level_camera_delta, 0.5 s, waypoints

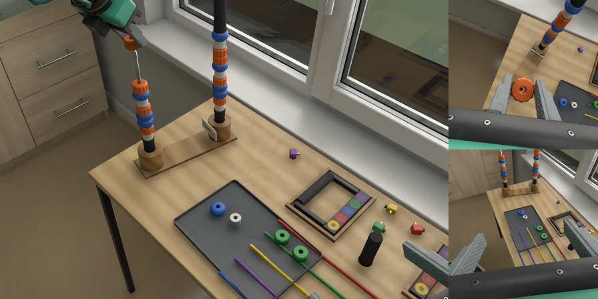R 157 423 228, -32 44 84, 89 -16 43, 110. L -172 452 751, 30 85 44, 84 -1 -55, 32. Base. Camera 817, 1 71 70, 100 -1 0

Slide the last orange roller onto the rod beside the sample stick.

R500500500500500500500 L501528501500500500468
